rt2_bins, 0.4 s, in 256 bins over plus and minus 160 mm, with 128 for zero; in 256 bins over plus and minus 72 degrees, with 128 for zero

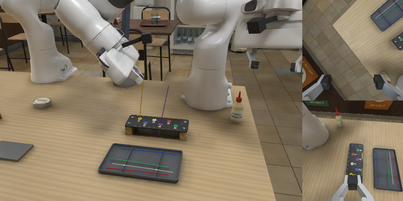R 324 218 166, -18 65 -74, 96 27 0, 0. L 338 549 245, 36 0 -93, -47 -87 -18, 80. Camera 973 519 431, -84 -34 -42, -38 93 -1

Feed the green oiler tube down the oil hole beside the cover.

0 121 120 112 128 128 128 255 128 128 128 128 128 128 0
